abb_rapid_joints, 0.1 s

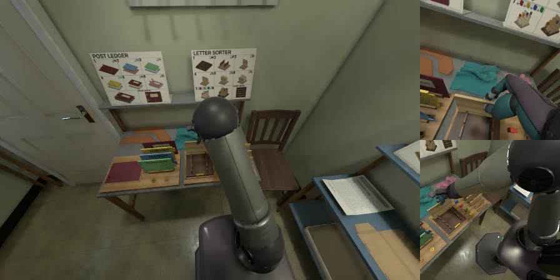R joints -30 40 -21 105 -66 -12 107, 601 170 208, 6 36 -93, 98 -18 -1, 2, tips 14 36 125, 23 51 126, 6 55 125, -10 41 59, -22 40 54. Torso joints 743. Base. Camera 21 148 867, 66 -6 -75, -9 -100 0
MoveAbsJ [-30.3,39.5,-21.1,105.1,-65.9,-12.3,106.6], vmax, fine, tool0;
g_MoveTo 2.4;
Set_thumb [13.9,35.7,124.7];
Set_index [23.4,51.1,125.8];
Set_middle [6.2,55.3,125.4];
Set_ring [-9.9,41.2,59.3];
Set_little [-21.6,40.3,54.0];
Set_torso [743.0];
Set_base [0.0,0.0,0.0];

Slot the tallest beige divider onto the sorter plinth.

MoveAbsJ [-32.9,41.3,-24.1,105.1,-62.5,-13.8,104.9], vmax, fine, tool0;
g_MoveTo 0.0;
Set_thumb [15.9,42.9,122.6];
Set_index [23.4,51.1,124.8];
Set_middle [5.9,53.3,124.4];
Set_ring [-10.0,41.4,59.1];
Set_little [-21.3,40.3,53.9];
Set_torso [744.3];
